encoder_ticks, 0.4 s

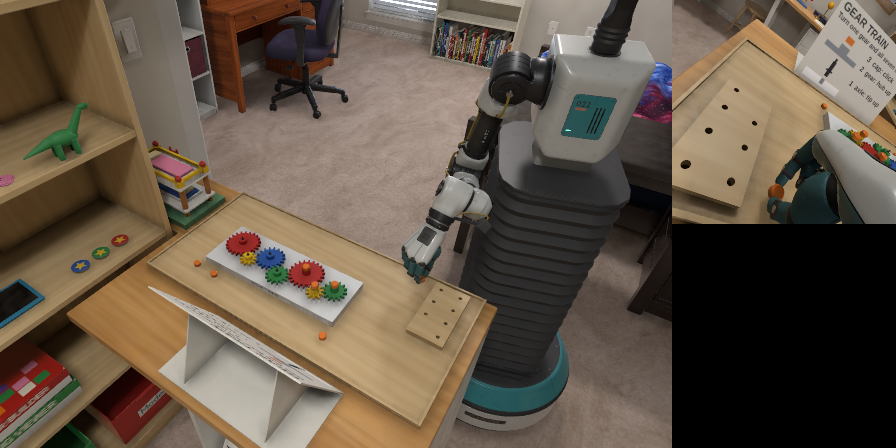R joints -12 10 130 -10 -84 31, 352 -305 43, 0 0 -100, 88 -47 0, 6, tips 15 30 124, 16 58 125, 6 43 72, -10 40 63, -21 39 57. Torso joints 330. Base. Camera 1167 -302 886, -73 -20 -65, -27 96 1
1914,2158,3532,1934,1092,2404,6,15,30,124,16,58,125,6,43,72,-10,40,63,-21,39,57,330,0,0,2048

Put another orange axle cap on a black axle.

1964,2178,3601,1954,975,2391,0,16,43,121,18,47,122,6,44,68,-10,40,59,-20,39,54,330,0,0,2048
